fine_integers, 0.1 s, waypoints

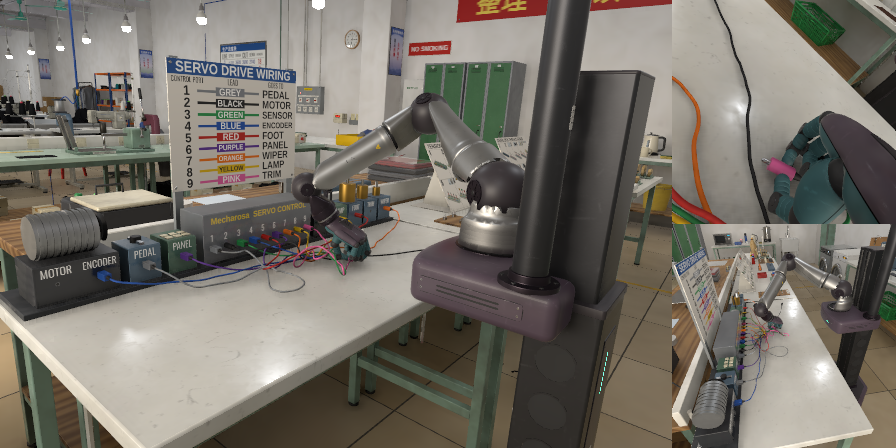R 459 -69 1, 10 -17 -98, -87 -49 0, 2, tips 18 34 106, 18 58 108, 7 44 63, -10 42 57, -22 41 51. Base. Camera -268 855 403, 63 -74 -25, -75 -66 4
45915,-6876,71,26200,-15327,2589,233,1775,3363,10623,1838,5751,10778,671,4441,6299,-1036,4174,5681,-2159,4097,5136,0,0,0

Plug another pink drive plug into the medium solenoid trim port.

45732,-8293,1446,26181,-15359,2597,0,1799,3743,10439,1928,5167,10499,671,4541,6213,-1061,4198,5667,-2155,4196,5040,23,3,1
